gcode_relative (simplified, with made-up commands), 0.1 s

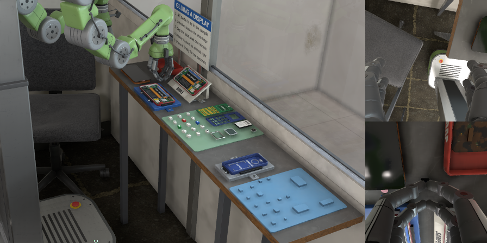R 498 47 23, 1 0 -100, 100 -1 1, 0, tips 18 -7 146, 18 8 146, -18 5 145, -18 -6 146. L 352 315 78, 0 0 -100, 12 -99 0, 126, tips 18 74 147, 18 -74 147, -18 -74 147, -18 74 147. Base. Camera -405 -1746 961, 43 76 -49, 88 -47 5

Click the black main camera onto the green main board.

T1 G91 G1 X0.8 Y-0.1 Z1.3
T1 M100 (thumb) 0.0 2.1 -0.2
T1 M100 (index) 0.0 -2.0 -1.0
T1 M100 (middle) 0.0 -2.1 -1.1
T1 M100 (ring) 0.0 2.3 -1.1
